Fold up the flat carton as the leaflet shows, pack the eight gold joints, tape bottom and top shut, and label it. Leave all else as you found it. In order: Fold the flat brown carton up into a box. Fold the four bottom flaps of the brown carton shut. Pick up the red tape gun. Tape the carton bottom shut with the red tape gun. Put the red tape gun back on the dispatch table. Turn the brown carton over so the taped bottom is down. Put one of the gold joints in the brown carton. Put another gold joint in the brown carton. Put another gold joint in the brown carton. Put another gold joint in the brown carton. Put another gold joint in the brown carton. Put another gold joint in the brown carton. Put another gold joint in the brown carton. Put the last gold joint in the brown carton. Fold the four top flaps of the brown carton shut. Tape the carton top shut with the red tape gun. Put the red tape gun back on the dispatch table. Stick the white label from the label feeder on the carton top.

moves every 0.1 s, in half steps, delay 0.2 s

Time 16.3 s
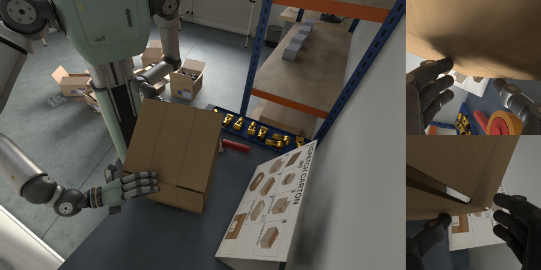C546 R466649336595510531516403482053t500463645i523533647m500533647r477533647e340609359 L484653405566514426466593487049t500534645i523466647m500467647r477467647e463639526

Rt500503499 L505570518e508498502
L503552512
R504508502502498496500t500502500 L503534512i500501499
R510528501506494491500 L505522523
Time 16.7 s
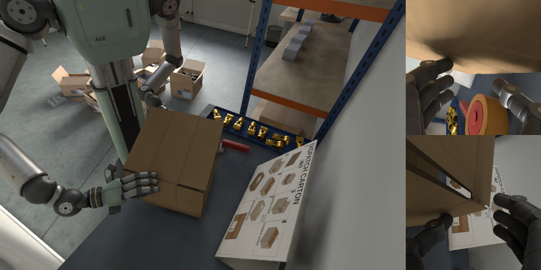C546 R466649336595510531516403482050t500465645i523533647m500533647r477533647e341608359 L485667409566513426466593486049t500534645i523467647m500467647r477467647e464638528

R513542498508492487500 L511506524497502495500
R515546497508494487500 L518486517492504484500
R515546497508494487500t500499501 L519470504486504476500i500499501
R515546497508492487500t500498501 L517466489485504474500
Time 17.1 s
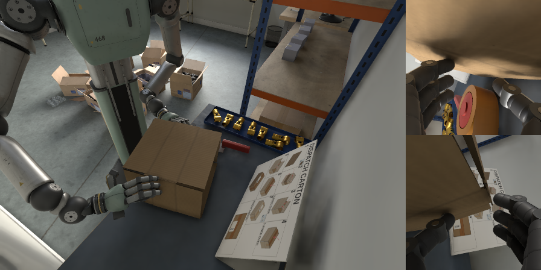C546 R469657335594501535510403477048t500467644i523533647m500533647r477533647e351612359 L487670413566508425471594484049t500534645i523468646m500467647r477467647e466637530

R512534499506494491500 L508474480488504479500
R506516506502498496500t500496501 L501486476
R502504511t500494501 L495494482i500499500
Rt500493501i500499500 Lt500503501
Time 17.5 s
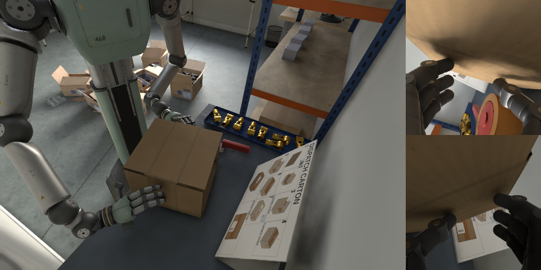C546 R471664334592493539504404473045t500470644i523534647m500533647r477533647e365614359 L490665411564492423485596478048t500533644i523467647m500467647r477467647e468638527

Rt500491501 L493498490i500501500
Lt500505502
Rt500490501 Lt500506502i500502500
R504494514t500489501 L496494493t500507502i500503500
